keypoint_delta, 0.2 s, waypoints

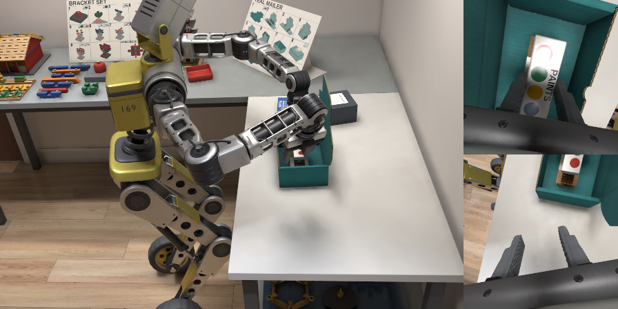R 111 824 1147, -16 91 38, 92 0 38, 50. L 143 934 1357, -1 98 -21, -100 0 4, 39. Base. Camera 1017, -5 58 82, 100 8 0

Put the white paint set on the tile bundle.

R500500500 L500523501505500499496500500 B500500500
